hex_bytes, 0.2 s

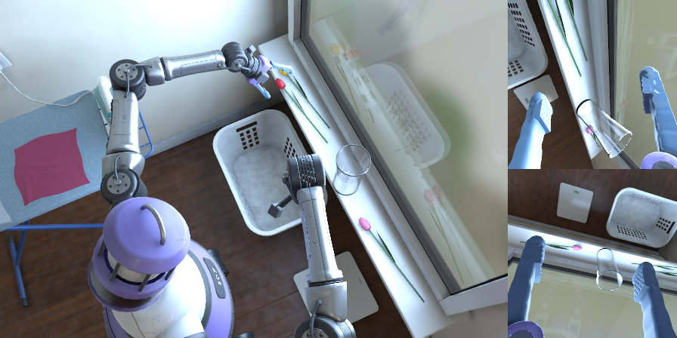R 39 1069 334, 0 100 0, -40 0 92, 100. L -19 1316 836, 61 79 6, 69 -56 45, 100. Camera 1578, -7 93 37, 100 7 0

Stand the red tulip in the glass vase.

8008008008008008000008B689F85A7A48D37F5000
